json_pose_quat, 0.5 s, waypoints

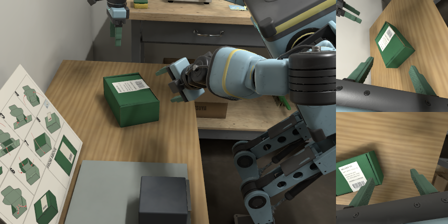R 660 -161 917, 5 1 -100, 31 -95 0, 80. L 468 168 907, 47 -67 -57, -53 30 -79, 80. Base. Camera 496 1166 1450, -3 -84 -54, -100 0 5
{"right": {"position": [0.660, -0.161, 0.917], "rotation": [0.003, -0.987, -0.157, -0.027], "gripper": 0.080}, "left": {"position": [0.468, 0.168, 0.907], "rotation": [0.082, -0.376, 0.803, -0.454], "gripper": 0.080}, "base": [0.000, 0.000, 0.000]}

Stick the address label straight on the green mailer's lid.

{"done": true}
